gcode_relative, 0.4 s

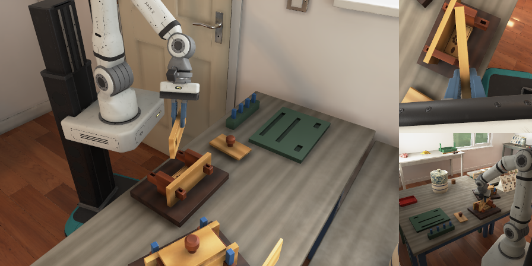R 396 -182 166, 9 -41 -91, -98 -21 -1, 14. Base. Camera 739 -939 723, -28 76 -58, 94 34 0

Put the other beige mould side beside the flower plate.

G91 G1 X-31.8 Y-43.7 Z-47.7 A0.0 B0.0 C-22.6 S0.0
